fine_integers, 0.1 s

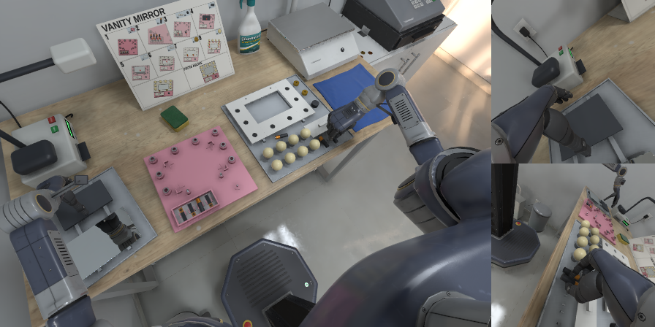R 375 -408 921, 0 0 -100, 10 100 0, 2, tips 15 34 124, 16 58 125, 7 44 66, -10 41 58, -21 40 53. L 572 436 941, 0 -1 -100, -98 -18 0, 96, tips 15 12 123, 21 -106 124, 4 -106 125, -13 -107 122, -28 -104 102. Base. Camera 153 118 1611, 37 -24 -90, -49 -87 3
37468,-40815,92145,1539,31369,22,169,1498,3445,12376,1584,5783,12507,657,4446,6601,-973,4055,5797,-2130,3999,5263,57189,43563,94107,24066,-20125,56,9600,1505,1201,12308,2109,-10567,12423,400,-10620,12530,-1253,-10690,12154,-2813,-10437,10222,0,0,0

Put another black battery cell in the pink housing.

36879,-38613,96085,1542,31371,30,0,1603,4735,11927,1769,4483,12040,655,4446,6366,-986,4093,5738,-2128,4098,5108,57178,43570,94105,24059,-20120,70,9600,1504,1200,12308,2110,-10567,12423,400,-10621,12530,-1254,-10691,12154,-2814,-10437,10222,-4,-2,1
